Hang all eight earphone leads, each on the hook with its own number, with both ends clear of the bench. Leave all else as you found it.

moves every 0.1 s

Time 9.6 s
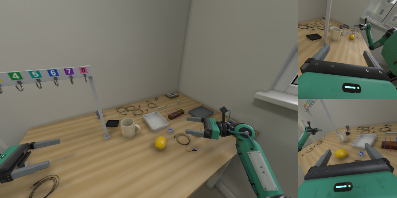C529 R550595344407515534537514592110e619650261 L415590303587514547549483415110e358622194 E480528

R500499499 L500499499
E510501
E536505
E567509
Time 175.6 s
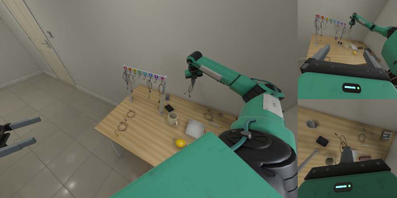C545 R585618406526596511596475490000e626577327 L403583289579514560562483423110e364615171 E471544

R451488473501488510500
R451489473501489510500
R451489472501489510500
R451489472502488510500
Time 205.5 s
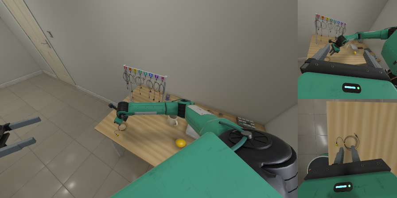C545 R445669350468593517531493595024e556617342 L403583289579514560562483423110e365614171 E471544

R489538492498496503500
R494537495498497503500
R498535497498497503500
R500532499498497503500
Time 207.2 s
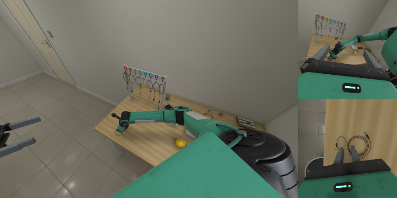C545 R442694348461592510524500597024e554626336 L403583289579514560562483423110e365614171 E471544

hold
R500502500
R498507501
R498510501
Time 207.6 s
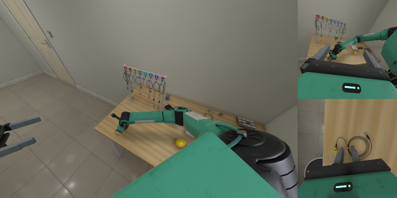C545 R441696348461592510524500597024e553627335 L403583289579514560562483423110e365614171 E471544

R498509501
R499507500
R500505499
R502503499
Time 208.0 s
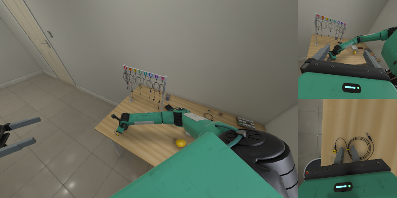C545 R440699348461592510524500597024e552628334 L403583289579514560562483423110e365615171 E471544

R502503500
R502504500
R502505500
hold
R502504500
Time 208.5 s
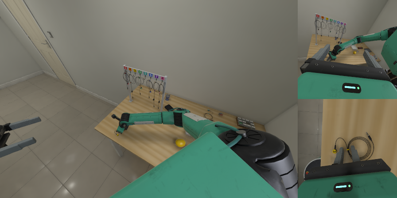C545 R440699349460591510524500597024e552628334 L403583289579514560562483423110e365615172 E471544

hold
R502503500
R502503500500500499476
hold
hold
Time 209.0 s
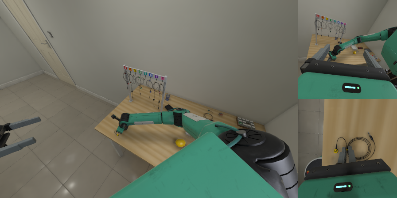C545 R440699348461592509524501597000e551628334 L403583289579514560562483423110e365615172 E471544

hold
R502503503
hold
R502504503
hold
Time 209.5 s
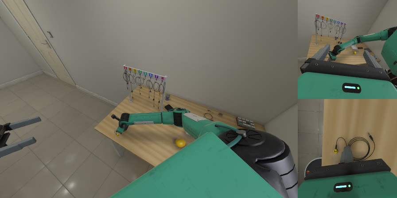C545 R440699348461592509524501597000e551628335 L403583289579514560562483423110e365615172 E471544

hold
hold
R502494502
R502486503
R501475501
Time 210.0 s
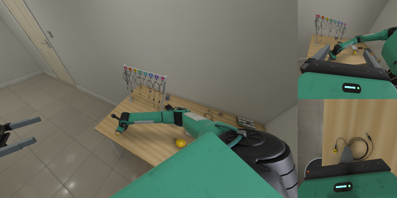C545 R440698348461592509524500597000e552627335 L403583289579514560562483423110e365615172 E471544

R502465499501501500500
R502457498501502499500
R502453499501502499500
R501448500502503498500
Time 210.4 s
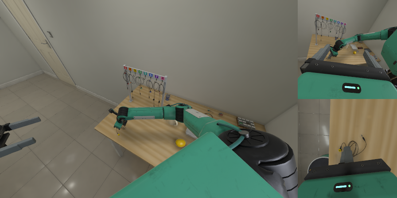C545 R441679348462592511526499597000e554622339 L403583289579514560562483423110e365614171 E471544

R502447500503504497500
R502445500503504497500
R502445501503504497500
R503446505503505497500
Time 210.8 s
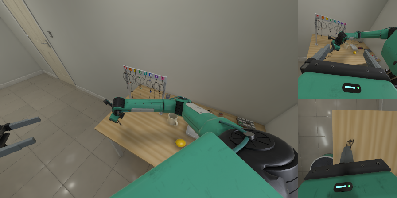C545 R441656349467593518531493595000e551613345 L403583289579514560562483423110e365614171 E471544

R505450509503505497500
R507452515503504497500
R509455520503504498500
R511458527503504498500
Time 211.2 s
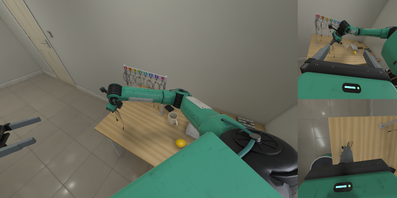C545 R443635355472593524537487592000e549603350 L404583289579514560562483423110e365614171 E471544

R513461532503504497500
R515463537503505497500
R516464540503505498500
R516466540503504498500
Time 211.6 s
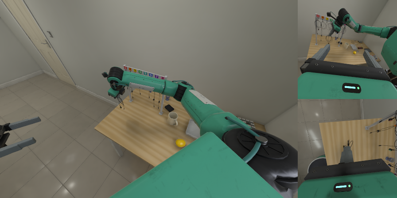C545 R448619371478593530542482589000e550593354 L404583289579514560562483423110e365614171 E471544

R516465541504504498500
R517465542504504497500
R516466541504504497500
R516469539504504498500
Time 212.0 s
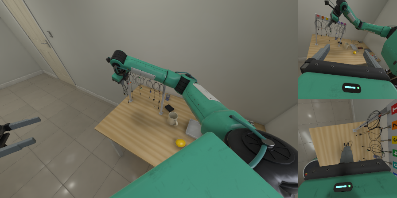C545 R454605389483592536546476585000e551582356 L403583289579514560562483423110e365614171 E471544

R516473537504504499500
R517480534503504499500
R517486531503503499500
R515492525503502499500
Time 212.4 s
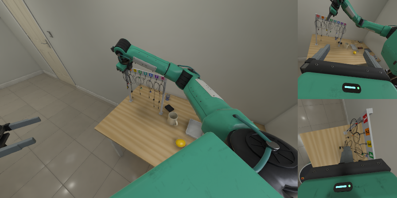C545 R461596405487590540550471581000e552576357 L404583289579514560562483423110e365614171 E471544

R512496520502502499500
R508499513
R506499507
R503499503501500500500
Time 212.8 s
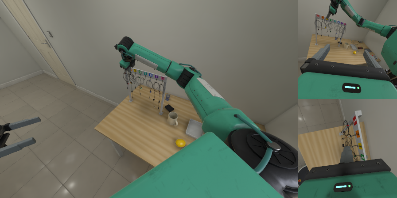C545 R464596412488590542551469580000e553574358 L404583289579514560562483423110e365614171 E471544

R502499500
hold
hold
hold
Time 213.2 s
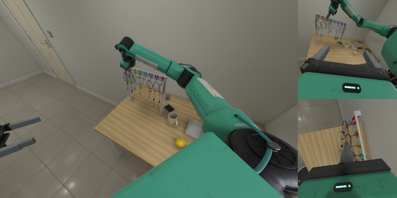C545 R464595412488590543551469580000e554574358 L404583289579514560562483423110e365614171 E471544

hold
hold
hold
hold
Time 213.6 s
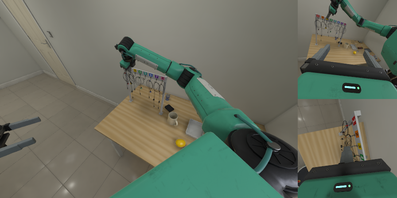C545 R464596412488590543551469580000e554574358 L404583289579514560562483423110e365614171 E471544

hold
hold
hold
hold
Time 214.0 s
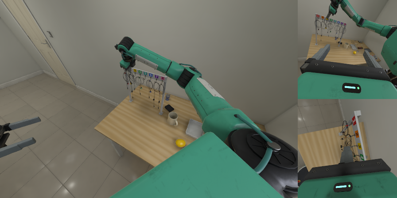C545 R464596412488590543551469580000e554574358 L404583289579514560562483423110e365614171 E471544

hold
hold
hold
hold
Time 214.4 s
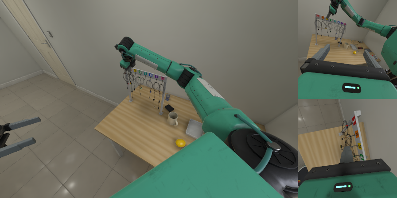C545 R464596412488590543551469580000e554574358 L404583289579514560562483423110e365614171 E471544

hold
hold
hold
hold
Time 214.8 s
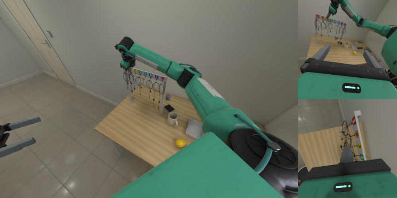C545 R464596412488590543551469580000e554574358 L404583289579514560562483423110e365614171 E471544

hold
hold
hold
hold
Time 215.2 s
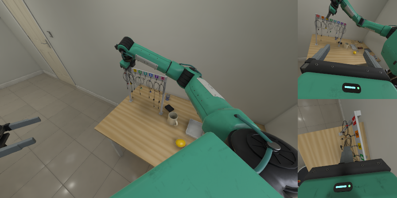C545 R464596412488590543551469580000e554574358 L404583289579514560562483423110e365614171 E471544

hold
hold
hold
hold
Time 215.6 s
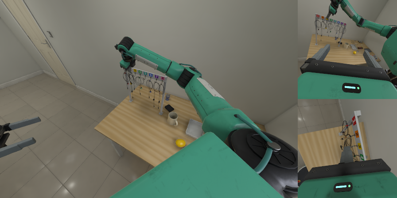C545 R464596412488590543551469580000e554574358 L404583289579514560562483423110e365614171 E471544

hold
hold
hold
hold
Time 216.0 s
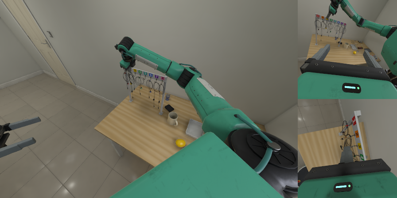C545 R464596412488590543551469580000e554574358 L404583289579514560562483423110e365614171 E471544

hold
hold
hold
hold
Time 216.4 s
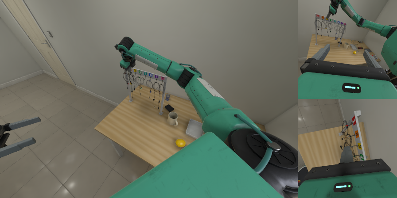C545 R464596412488590543551469580000e554574358 L404583289579514560562483423110e365614171 E471544

hold
hold
hold
hold
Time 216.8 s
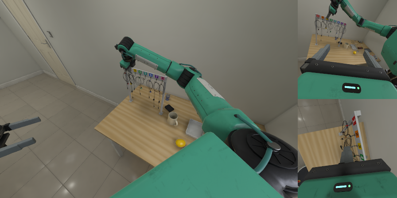C545 R464596412488590543551469580000e554574358 L404583289579514560562483423110e365614171 E471544

hold
hold
hold
hold
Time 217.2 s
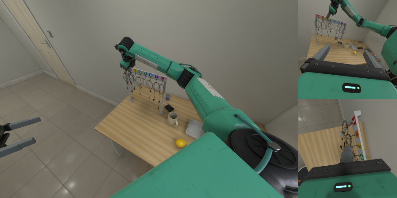C545 R464596412488590543551469580000e554574358 L404583289579514560562483423110e365614171 E471544

hold
hold
hold
hold
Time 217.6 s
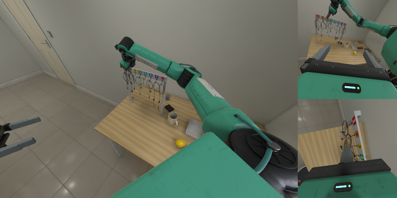C545 R464596412488590543551469580000e554574358 L404583289579514560562483423110e365614171 E471544

hold
R506500503
R510500507499500500500
R511500511
